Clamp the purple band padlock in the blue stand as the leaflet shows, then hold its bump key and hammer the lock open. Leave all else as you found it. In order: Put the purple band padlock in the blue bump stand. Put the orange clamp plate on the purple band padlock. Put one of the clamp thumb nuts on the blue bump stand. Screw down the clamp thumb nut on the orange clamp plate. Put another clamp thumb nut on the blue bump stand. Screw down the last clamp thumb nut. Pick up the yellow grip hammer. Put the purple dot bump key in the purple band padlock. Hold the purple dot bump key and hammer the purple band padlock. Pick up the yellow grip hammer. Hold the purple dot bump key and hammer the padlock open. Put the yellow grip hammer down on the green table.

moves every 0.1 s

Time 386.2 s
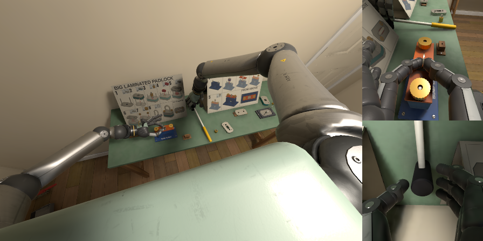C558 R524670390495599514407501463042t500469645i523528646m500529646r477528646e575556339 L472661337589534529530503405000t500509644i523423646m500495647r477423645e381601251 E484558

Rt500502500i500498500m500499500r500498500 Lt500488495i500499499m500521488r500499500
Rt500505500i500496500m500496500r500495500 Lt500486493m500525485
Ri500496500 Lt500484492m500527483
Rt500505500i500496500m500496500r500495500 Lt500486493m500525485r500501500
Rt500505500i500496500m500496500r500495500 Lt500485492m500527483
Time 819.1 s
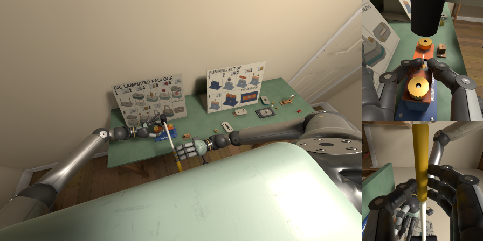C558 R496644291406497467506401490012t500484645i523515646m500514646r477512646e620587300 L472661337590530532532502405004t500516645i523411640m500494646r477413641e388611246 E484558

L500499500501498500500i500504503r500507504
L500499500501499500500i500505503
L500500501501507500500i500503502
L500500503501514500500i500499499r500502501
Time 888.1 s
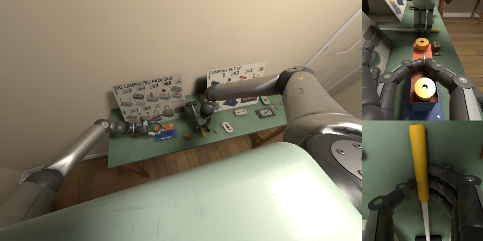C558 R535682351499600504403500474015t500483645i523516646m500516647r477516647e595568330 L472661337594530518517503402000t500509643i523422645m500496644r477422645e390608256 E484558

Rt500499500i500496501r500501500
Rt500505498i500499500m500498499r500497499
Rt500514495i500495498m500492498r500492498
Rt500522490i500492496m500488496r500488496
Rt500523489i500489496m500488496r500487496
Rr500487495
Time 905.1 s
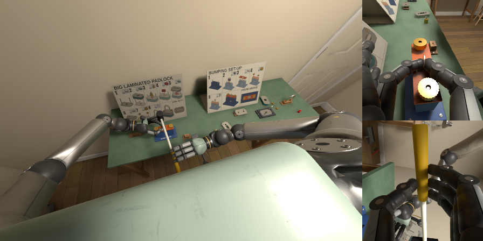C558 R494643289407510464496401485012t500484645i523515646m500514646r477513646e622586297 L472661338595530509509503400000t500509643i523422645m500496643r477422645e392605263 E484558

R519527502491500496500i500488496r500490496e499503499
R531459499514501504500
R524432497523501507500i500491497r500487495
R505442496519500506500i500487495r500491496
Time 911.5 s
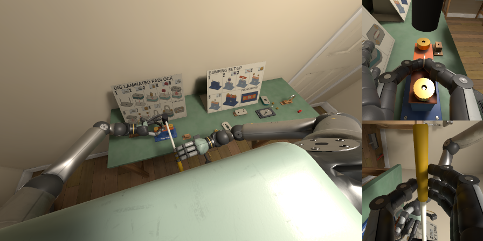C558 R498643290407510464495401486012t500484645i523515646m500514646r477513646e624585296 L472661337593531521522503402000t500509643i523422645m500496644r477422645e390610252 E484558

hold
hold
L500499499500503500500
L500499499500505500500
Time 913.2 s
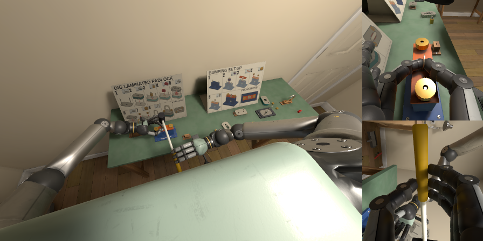C558 R496644289408510462494401487012t500485645i523515646m500514646r477513646e622586297 L472661338594531517517504401000t500509643i523422645m500496644r477422645e391609256 E484558

R520527503492500496500
R537452500516500504500
R529423497525500507500t500522489i500493497r500485494 L500499498500500500500
R508435495521500507500i500487495m500488496r500491497
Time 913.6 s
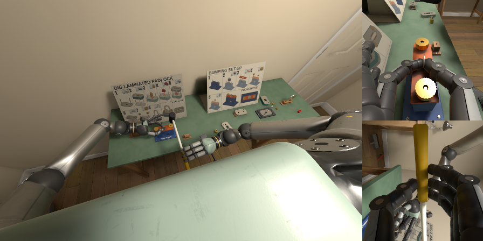C558 R506637290408512463496402478012t500485645i523516646m500514646r477513646e630575293 L472661338594531517517504401000t500509643i523422645m500496644r477422645e391609256 E484558

R482487495504500502500e496503506
R465541494487500496500e471546520 Lm500528482
R470544494486500496500i500489496m500488495r500488495
R488518495494500498500 L500499498
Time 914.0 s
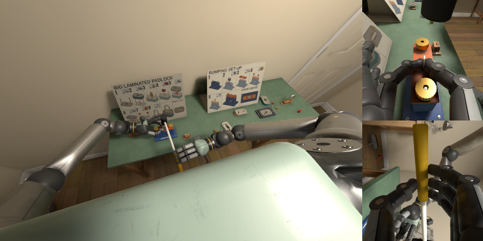C558 R497642287408510462495401485012t500485645i523516646m500514646r477513646e624584297 L473661337594530517516503401000t500510643i523422645m500496644r477422645e391608256 E484558

R500502497
hold
hold
R500475503509500502500
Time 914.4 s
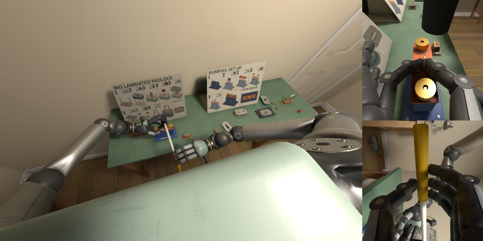C558 R497643287408511462494401486011t500485645i523515646m500514646r477513646e623585297 L472661338594531517517504401000t500510643i523422645m500496644r477422645e391609256 E484558

R498447507518499505500
R487416506528499509500i500487495r500491496
R477409502530499511500
R484468495511500505500
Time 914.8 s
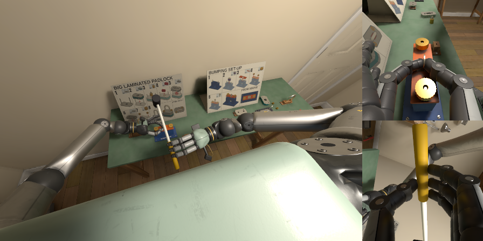C558 R492612290407513466505412452011t500485645i523515646m500514646r477514646e629572297 L472661338594531517517504401000t500510643i523422645m500496644r477422645e391609256 E484558

R497544493486500496500
R509589499471500491500i500490496r500487495e480538507
R515599506468500489500
R518594509470500489500
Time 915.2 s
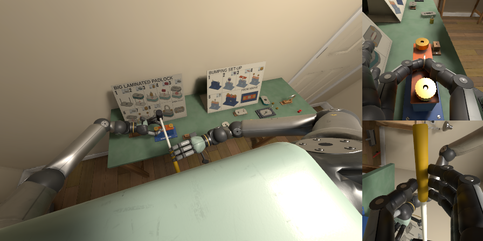C558 R494642290408511462495402483011t500485645i523515646m500514646r477513646e621585299 L472661338594531517517503401000t500510643i523422645m500496644r477422645e391608256 E484558

R526532504490500496500i500488495r500490496
R533459500513500504500
R525429497523500507500i500491497r500486495
R507436496521500507500i500487496r500490497
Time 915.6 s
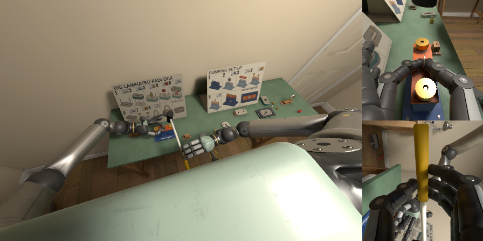C558 R505637292408512462497402478011t500485645i523516645m500514646r477513646e629576295 L472661337594531517517504401000t500510643i523422645m500496644r477422645e391609256 E484558

R485488495504500501500
R471540495487500496500e473541517
R476543495486500496500
R490517497
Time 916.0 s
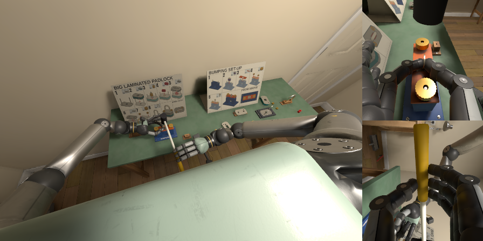C558 R497643290408511461495401485012t500485645i523516646m500514646r477513647e623584298 L473661337594531517517503401000t500510643i523422645m500496644r477422645e391609256 E484558

hold
hold
hold
hold
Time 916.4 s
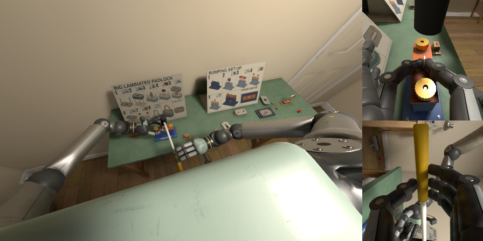C558 R497643290408511462494401485012t500485645i523516646m500514646r477513647e623584298 L472661338594531517517504401000t500510643i523422645m500496644r477422645e391609256 E484558

hold
R501499499
R501499499
hold
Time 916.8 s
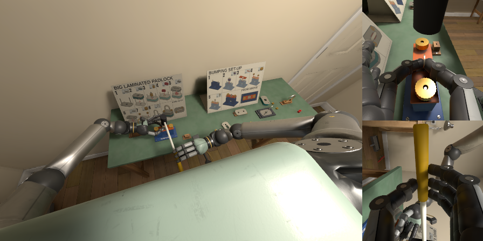C558 R497643290408511462494401485012t500485645i523516646m500514646r477513647e623584298 L472661338594531517517503401000t500510643i523422645m500496644r477422645e391609256 E484558

hold
R502475498508501503500
R502447497517501506500
R490421499527500509500
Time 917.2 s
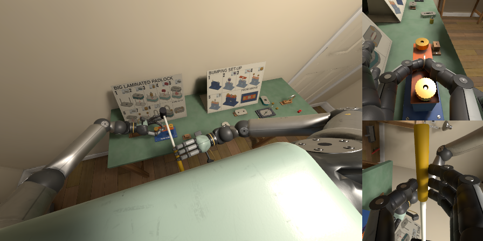C558 R497628290407512464499405469012t500485645i523516646m500514646r477513647e627578296 L472661337594531517517503401000t500510643i523422645m500496644r477422645e391609256 E484558

R478415499529500510500
R484473495509500503500
R498546494485500495500
R509587501472500491500t500521490i500490496m500487495r500487495e479539508
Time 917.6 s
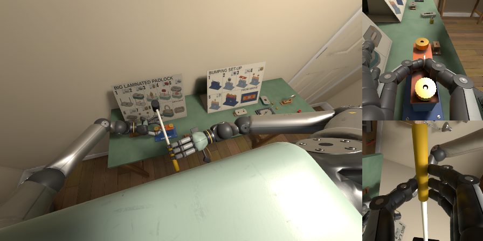C558 R493627289407512464500406467011t500485645i523515646m500514646r477514647e628576297 L473661338594531517517503401000t500510643i523422645m500496644r477422645e391609257 E484558

R514596507469500490500e474542509
R516593509470500490500e471542507
R524531505490500496500
R535452501516501504500
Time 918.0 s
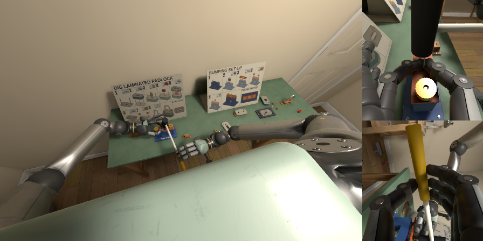C558 R502650292408510461492401492012t500485645i523515646m500514646r477514647e620588298 L473661337594531517517503401000t500510643i523422645m500496644r477422645e391609255 E484558

R527432496522501506500i500492498r500484494
R492477490507500502500i500487496r500491496
R468518491494499498500
R474519496
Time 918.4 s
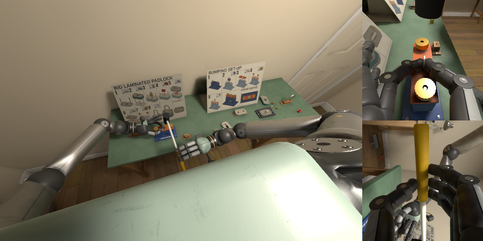C558 R499642290408511462494401485011t500485645i523516646m500514646r477513646e625581297 L472661338594531517517503401000t500510643i523422645m500496644r477422645e391608256 E484558

hold
hold
hold
hold
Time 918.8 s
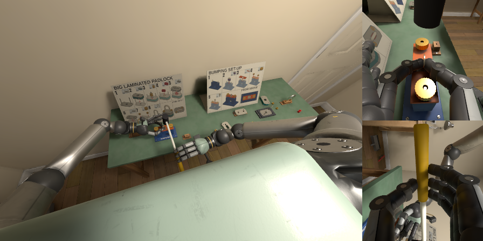C558 R498643290408512462494401485011t500485645i523516646m500514646r477513646e624583297 L472661338594531517517504401000t500510643i523422645m500496644r477422645e391609256 E484558

R494476496508499503500
R488449494517498506500
R487423497526499509500
R490418500527499510500
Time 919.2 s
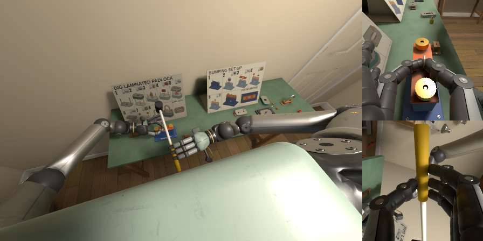C558 R494618289408513464504409458011t500485645i523516646m500514646r477513646e628575296 L472661337594531517517503401000t500510643i523422645m500496644r477422645e391609256 E484558

R496477498508500503500
R501548495485500495500e487523508
R503588500472500491500r500487495
R503598506468500490500
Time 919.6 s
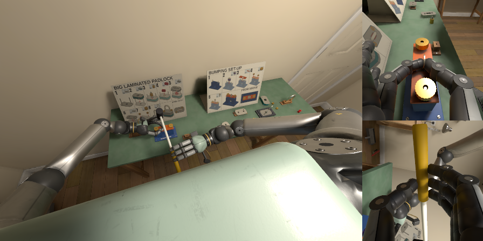C558 R494639290409511461497402480011t500485645i523515646m500514646r477513646e624581299 L472661338594531517517503401000t500510643i523422645m500496644r477422645e391609256 E484558

R504595507469500490500
R518534503489500496500
R536454500515501503500i500492496r500483493
R532423497525501506500
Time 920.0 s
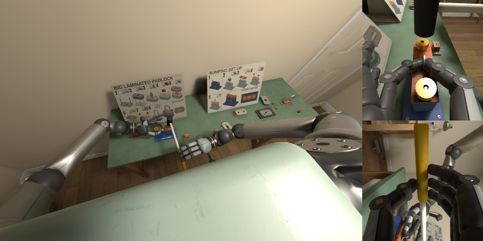C558 R505642291409511461495401484011t500485645i523515646m500514646r477513646e624584297 L473661337594531517517503401000t500510643i523422645m500496644r477422645e391609256 E484558

R513428496524500507500i500488496r500490496
R487476494508499503500e501492504
R465534493489499497500
R467546494485500496500r500487495
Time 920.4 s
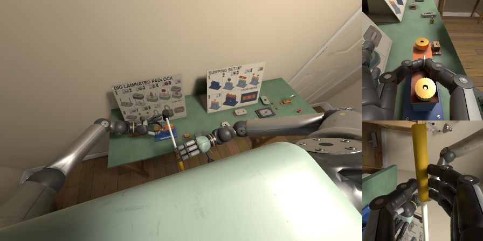C558 R497640289409511460496402481011t500485645i523515646m500514646r477513646e625579298 L472661338594531517517503401000t500510643i523422645m500496644r477422645e391608257 E484558

R485522495
R499504497499500499500
hold
hold
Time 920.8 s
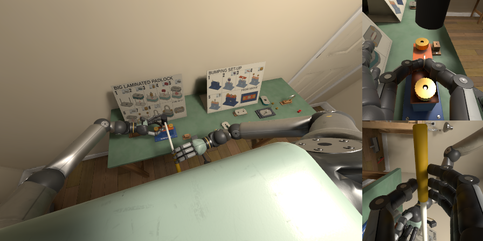C558 R496643289409511460495401485011t500485645i523515646m500514646r477513646e622585299 L472661338594531517517504401000t500510643i523422645m500496644r477422645e391609256 E484558

R501499500
R509499501
R519499503
R528499505
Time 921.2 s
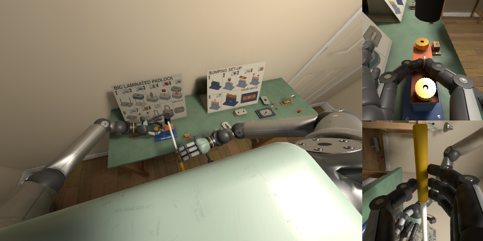C558 R501643290409511460494401485011t500485645i523515646m500514646r477513646e624583298 L472661338594531517517503401000t500510643i523422645m500496644r477422645e391609256 E484558

R534499508
R539501513
R541504517499499500500
R542508521
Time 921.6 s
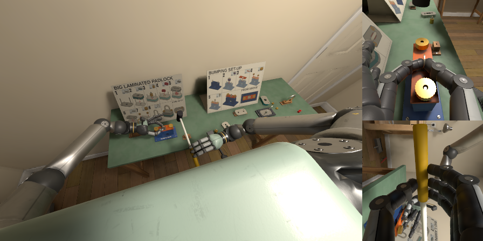C558 R519644297409511460494401486011t500485645i523515646m500514646r477513646e629575294 L472661338594531517517503401000t500510643i523422645m500496644r477422645e391609256 E484558

R541510523498499500500
R541511524498499500500
R540510524498498500500
R541511524498498499500
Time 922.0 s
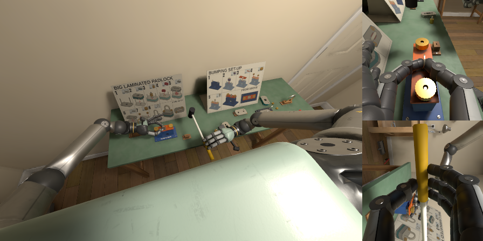C558 R537649308410510458494401490011t500485645i523515646m500514646r477513646e630573295 L472661338594531517517503401000t500510643i523422645m500496644r477422645e391609256 E484558

R540511525498499499500
R538511527498499500500
R532511530497499500500
R518510538496500499500
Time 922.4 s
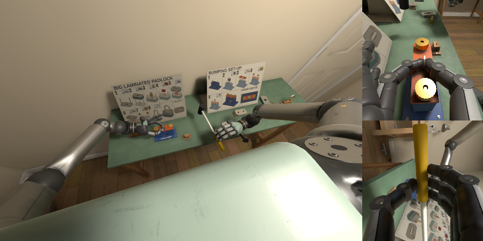C558 R553655321410509457493400495011t500485645i523515646m500514646r477513646e624574303 L472661338594531517517503401000t500510643i523422645m500496644r477422645e391609256 E484558

R503510545496502498500
R493509546495502498500e468515527
R490509547495503498500e464518526
R489508547495503498500e459521525
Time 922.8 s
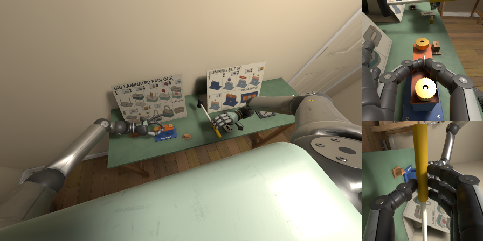C558 R551659342409508460490401503011t500485645i523515646m500514646r477513646e611581314 L472661337594531517517503401000t500510643i523422645m500496644r477422645e391609256 E484558

R488510545495503497500
R488514533499502491500
R489519521504500486500
R491518508508499483500
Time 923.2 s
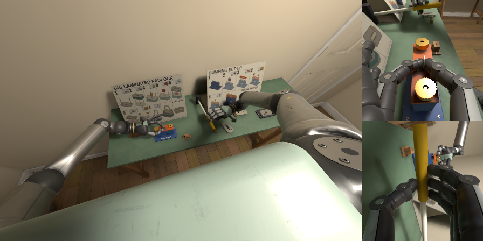C558 R547666355410521461475403503011t500485645i523515646m500514646r477513646e597586322 L472661337594531517517503401000t500510643i523422645m500496644r477422645e391608255 E484558

R492514499510499482500
R493511496511499482500
R493509496512498483500
R492508496512498483500
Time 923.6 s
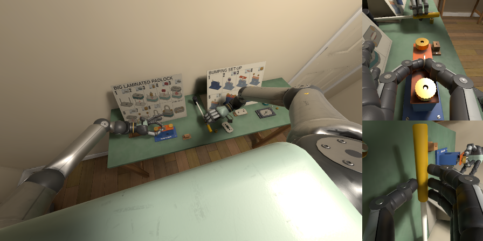C558 R544672354421550465451414488011t500485645i523515646m500514646r477513646e605578320 L472661337594531517517503401000t500510643i523422645m500496644r477422645e391609256 E484558

R492507496511499483500
R493507496510500482500
R493505497510501482500
R492504497510501481500
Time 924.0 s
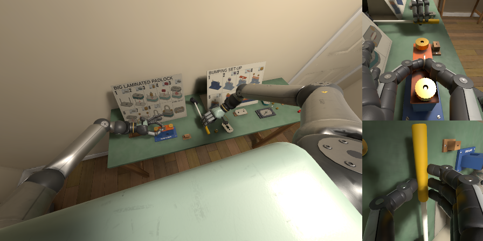C558 R541676353438574474430433477011t500485645i523515646m500514646r477514647e612573317 L472661337594531517517503401000t500510643i523422645m500496644r477422645e391609256 E484558

R492504497508500481500
R492504497507500481500 Lt500484492m500528480
R492504497507501481500
R492503497506501480500
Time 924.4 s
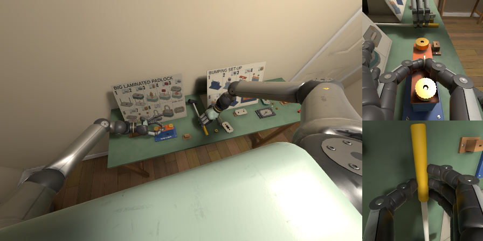C558 R539678352461590483414458472011t500485645i523514646m500514646r477514647e611570319 L472661337594531517517503401000t500510643i523422645m500497644r477422645e391609256 E484558

R492502496505501480500
R492501497504501482500e475498519
R494501497503501484500e473498519
R495500498503501485500
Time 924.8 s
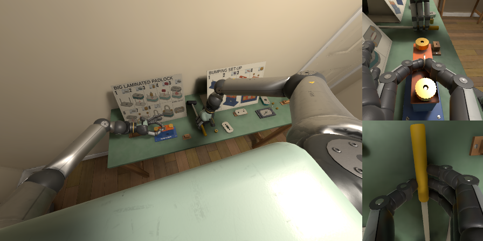C558 R536680352486598488406483471011t500485645i523514646m500514646r477514647e602569326 L472661337594531517517503401000t500510643i523422645m500497644r477422645e391609256 E484558

R496500497502501486500
R496500498502500488500
R496500498502500490500t500520491m500486494
R497500498501501493500
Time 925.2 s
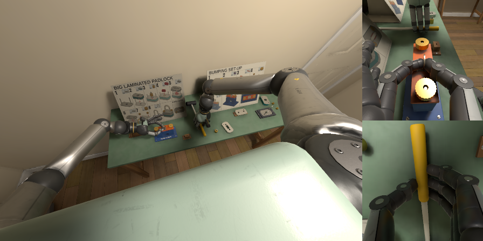C558 R535680352502600491404500471011t500485645i523514646m500514646r477514647e592570331 L473661337594531517517503401000t500510643i523422645m500497644r477422645e391609256 E484558

R498499498501500494500
hold
R500499499500500499500
hold
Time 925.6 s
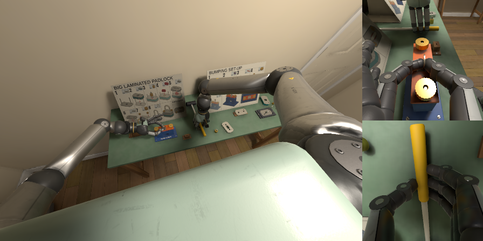C558 R535680352507599492404504472011t500485645i523514646m500514646r477514647e588570332 L473661337594531517517503401000t500510643i523422645m500497644r477422645e391609256 E484558

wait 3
R500499498
R501499497
hold
R500499498
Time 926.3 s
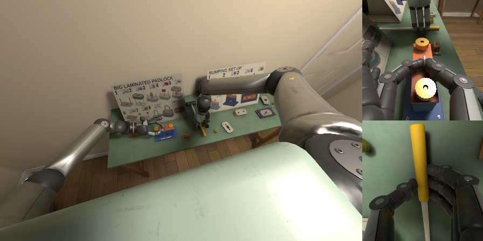C558 R535680351507599492404504472011t500485645i523514646m500514646r477514647e589570332 L473661337594531517517503401000t500510643i523422645m500497644r477422645e391609256 E484558

hold
hold
R500500499500501498500
R499500499501501495500
R498501498502502492500
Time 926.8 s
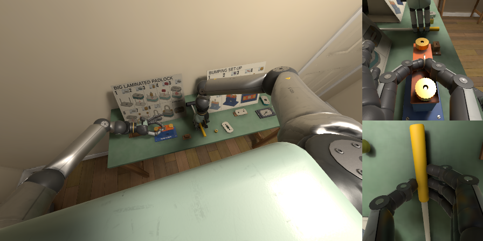C558 R535680351512599493404509473011t500485645i523514646m500514646r477514647e586571333 L472661337594531517517503401000t500510643i523422645m500497644r477422645e391609256 E484558

R498501498503503491500e474499509
R498501498502502491500
R499500499502502492500e474496508
R499501499502502494500
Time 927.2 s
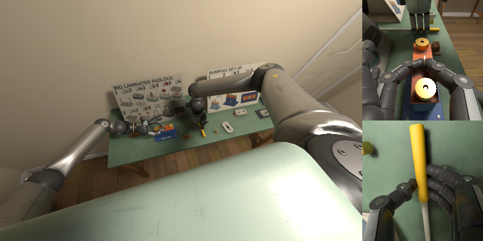C558 R535681351524597496405522476011t500484645i523514646m500514646r477514646e577570336 L473661337594531517517503401000t500510643i523422645m500497644r477422645e391609256 E484558

R500501499502501496500e484498504
R500500498501501497500
hold
R501500499499500500500
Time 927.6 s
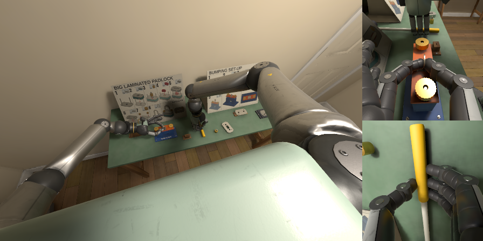C558 R534681351527596497406525478011t500484645i523514646m500514646r477513646e572569338 L473661337594531517517503401000t500510643i523422645m500497644r477422645e391609256 E484558

hold
hold
Rt500516493i500493497m500490496r500491497
Rt500506498i500497499m500497499r500497499
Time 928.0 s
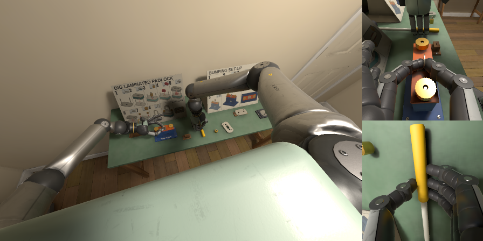C558 R534681351526596496406525477012t500484645i523514646m500514646r477513646e573569338 L473661337594531517517503401000t500510643i523422645m500497644r477422645e391609256 E484558

Rt500499500i500501500m500501500r500501500
hold
Rt500500499i500501500m500501500r500501500
Rt500500499i500502500m500501500r500502500
Rt500498499i500503500m500503500r500504500
Rt500494499i500507500m500507500r500509501
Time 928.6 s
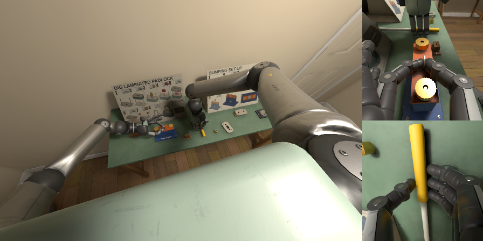C558 R534681351526596496406525477017t500480645i523516646m500516646r477514645e573569337 L473661337594531517517503401000t500510643i523422645m500497644r477422645e391609256 E484558

Rt500492499i500508500m500508500r500513501
Rt500494500r500514502
Rt500497500r500513502
Ri500501501m500503501r500512503
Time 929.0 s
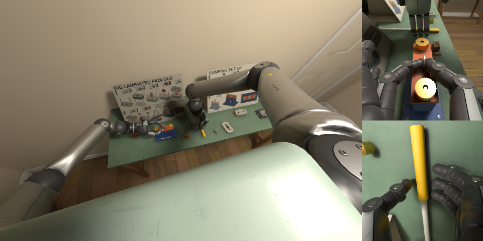C558 R535681352526596496406525478031t500474645i523524647m500523646r477521645e573569338 L473661337594531517517504401000t500510643i523422645m500497644r477422645e391609256 E484558

Rr500512503
Rr500512503
R500500498r500513503
R500495498e497495502
R500491498r500513503e497491503
R500493499m500499500r500508502e497493502 Lm500527482
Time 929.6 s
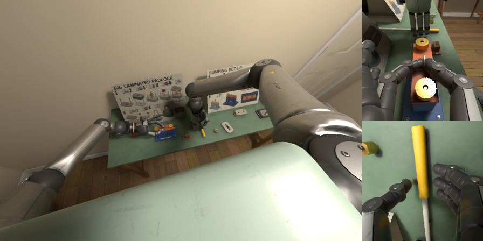C558 R535679351526596496406525477033t500474645i523524647m500524647r477532648e573567338 L473661337594531517517503401000t500510643i523422645m500497644r477422645e391609256 E484558

Rr500495500
Rr500491499
Rr500491499
Rt500501500i500498500m500498500r500496499
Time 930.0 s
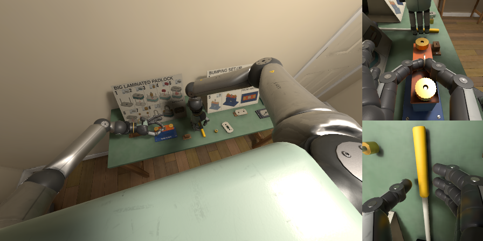C558 R535679351526596496406525477032t500474645i523524647m500524647r477527647e573566338 L473661337594531517517503401000t500510643i523422645m500497644r477422645e391609256 E484558

R500499499501500502500t500503500r500496499
R501499498502500505500t500502499i500498499
R502500498502499507500t500506499i500496499m500497499r500495499
R503500499502499508500t500499500i500499500m500499500r500499500
